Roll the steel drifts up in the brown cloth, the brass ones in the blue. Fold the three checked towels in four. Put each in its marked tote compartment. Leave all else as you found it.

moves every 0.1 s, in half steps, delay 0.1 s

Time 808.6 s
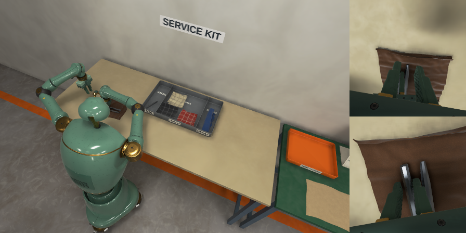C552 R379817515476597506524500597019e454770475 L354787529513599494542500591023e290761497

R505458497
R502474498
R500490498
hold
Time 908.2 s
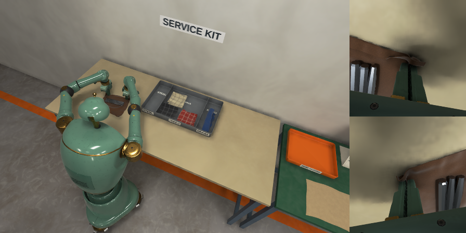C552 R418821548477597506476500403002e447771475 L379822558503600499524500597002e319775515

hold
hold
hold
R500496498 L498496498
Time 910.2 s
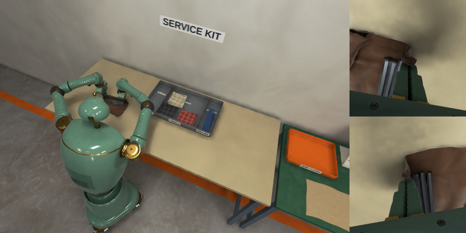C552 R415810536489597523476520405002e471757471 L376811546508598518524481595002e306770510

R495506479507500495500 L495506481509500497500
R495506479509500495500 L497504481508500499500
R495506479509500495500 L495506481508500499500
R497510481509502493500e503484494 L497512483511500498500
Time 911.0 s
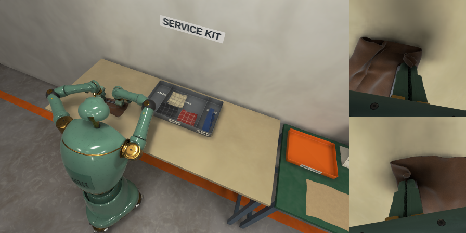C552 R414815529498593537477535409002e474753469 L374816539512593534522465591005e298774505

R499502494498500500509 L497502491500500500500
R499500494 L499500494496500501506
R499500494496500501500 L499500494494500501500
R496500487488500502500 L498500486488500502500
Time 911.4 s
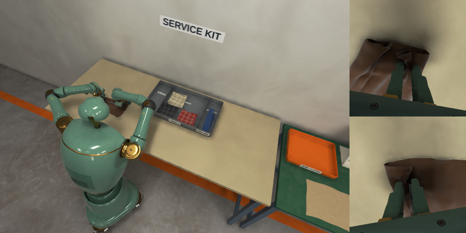C552 R413816527498593537478535409014e474752469 L374817538512594533522465591014e297775505

R493500479479500503500 L495500479481500505500
R494500475477502502500 L494500477477500506500
R496502475477502502500 L496500477479500505500
R495502481484500501500 L497502481483500503500
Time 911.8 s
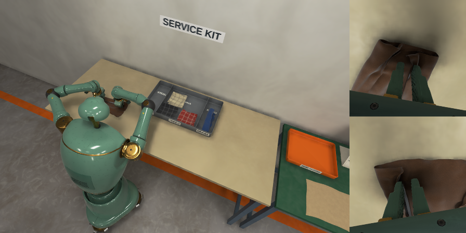C552 R412816523496597523476521405014e473753470 L373817534508598520523479595014e298773505

R496504487488500500500 L496506487487500504500
R498506489490500500500 L498506489491500503500
R498504489490500500506 L498504489492500501506
R498486488492500501500 L496488489490500500500
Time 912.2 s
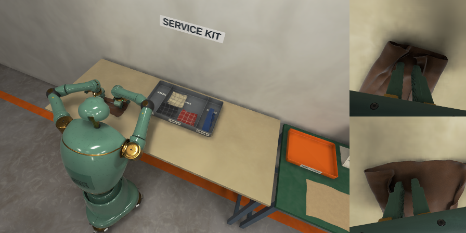C552 R412817520496599513476512404014e472754471 L372818531506599511523488596014e299773506

R497470483491500503508 L496468489490500500506
R497462481491500503500 L496460487492502501500
R497464483492500501500 L496462489492502501500
R496476489 L497476493
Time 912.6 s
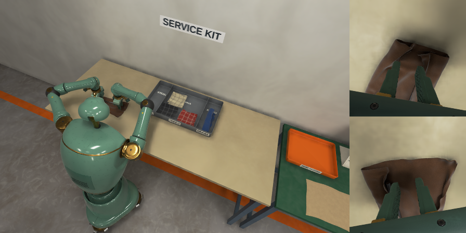C552 R411811517494600507476505403027e471752470 L371812529506600504524495597026e299770506

hold
hold
hold
hold
R496502477496508499500 L499502496498510502500
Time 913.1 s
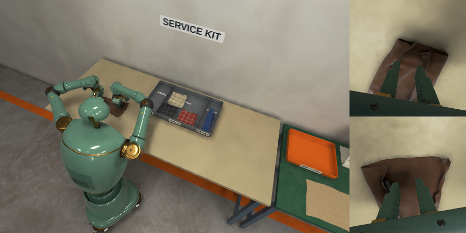C552 R410810516494600505476504403027e471750469 L371810528506600502524496597026e299768506

R491504456494516497500 L497504493497520506503
R488504449494520497500 L495506493497524506500
R487506451494520497500 L495506493497526506500
R490512462496516497500 L495510493499526504500
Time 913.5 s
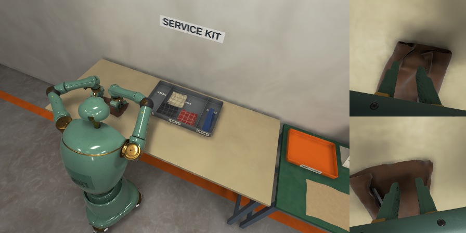C552 R408811507496600502465501406027e471747468 L370811527503600500538499592029e300769506

R493516470497514495500 L497514493501524504500
R494516477497514495500 L497518493502524502500
R493514479499512496500 L497516493502524502500
R496508485498508498500 L497508495500514502500
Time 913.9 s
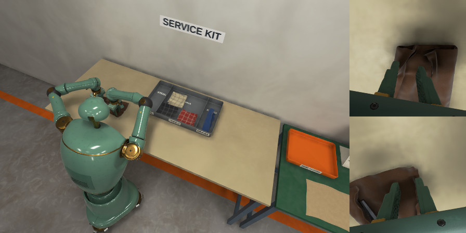C552 R407814502500600500455500411027e469745468 L369815526500600500555500583029e300771507

R499502494 L498502498500504500500
hold
hold
R500506498 L496502501500508500500
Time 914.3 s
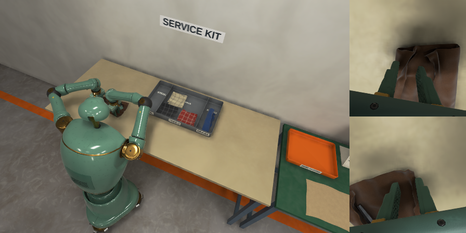C552 R406815500500600500453500412027e468745468 L369816526500600500558500581029e300772507

R503514494 L491508505500516500497
R503516492 L489512506500518500500
R503516494 L489510506500516500500
R503514496 L493510503500510500500
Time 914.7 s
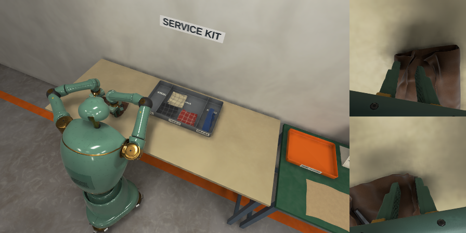C552 R407818499500600500453500412027e469746468 L367818527500600500567500574026e299774506

R502510498 L498510500
R500508498e498498500 L500510498
R498508498500498500495 L498510498500500500496
R498506498
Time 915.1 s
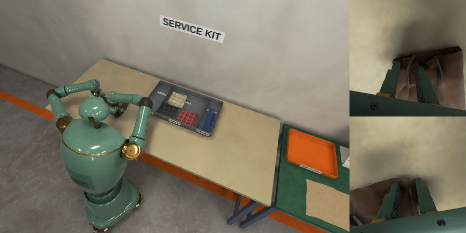C552 R407821499500600500453500412027e469747469 L367820527500600500569500572026e298775506

R498502498500500500494 L500500500500500500491
R499502496
R499502496500500500496 L500500500500500500487
R499502496
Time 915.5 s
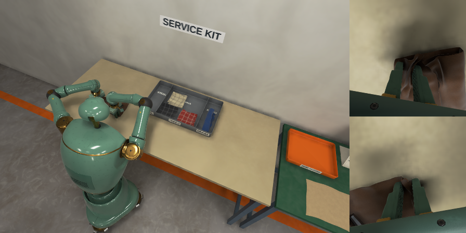C552 R407821499500600500453500412013e469747469 L367821527500600500569500572013e298776506

R499502496500500500496 L500498498502500500496
R499502496
R499502494500500500497 L500498500500500500497
hold
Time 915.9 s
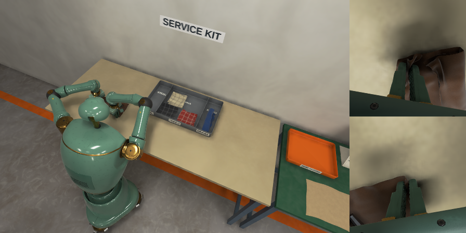C552 R406821498500600501453501411004e469747468 L367821527500600500569500572003e298776506

R499502496
R499502496 L500500498
L498498498
R500494498498494500500 L499492494500490500500
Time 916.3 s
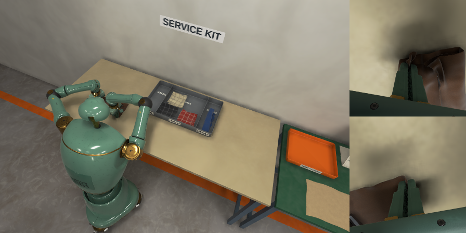C552 R406821498500600501454501411004e469746468 L367821527500600500569500572003e298776506

R500486500498488500500 L498484489500482500500
R502482502500488502500 L498480488500478500500
R502482502500488502500 L498480489500478500500
R500488500500492500500 L499488492500486500500
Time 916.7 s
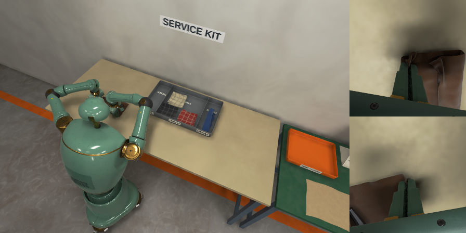C552 R406818498500600500460500408003e469746468 L366817525500600500559500581003e297774505

hold
hold
hold
hold
R501484504500496502500 L499490494498494500500
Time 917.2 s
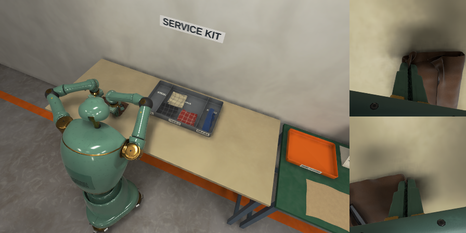C552 R406817499500600500463500407003e469746468 L366817525500600500556500583003e297773505

R502470511497494504500 L498478489496488499500
R504464515497492504500 L498474488496486499500
R504464515497492504500 L498476488496484499500
R502464514499492504500 L498474489496484497500
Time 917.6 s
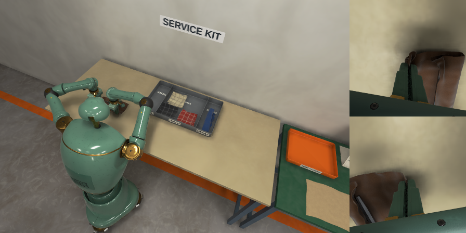C552 R407811501498600499467498406003e470745468 L366813523501600498548502588003e297770504

R502464514499494504500 L499474492496484497500
R503466519497494506500 L502474498494484497500
R506468527499494506500 L505474507492484497500
R506470529499496506500 L506476513492484497500
